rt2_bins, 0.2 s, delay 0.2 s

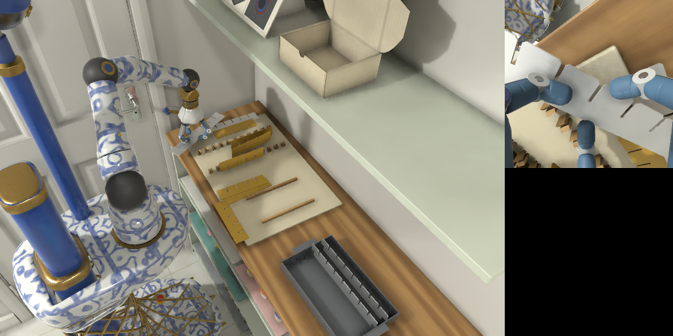R 413 284 46, -9 -2 -100, 94 34 -9, 40, tips 0 -25 131, 27 12 133, -27 12 133. Base. Camera -113 -831 1126, 41 56 -72, 80 -60 -1

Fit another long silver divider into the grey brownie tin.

0 130 115 145 130 128 123 209 128 128 128 128 128 128 128 128 128 128 128 128
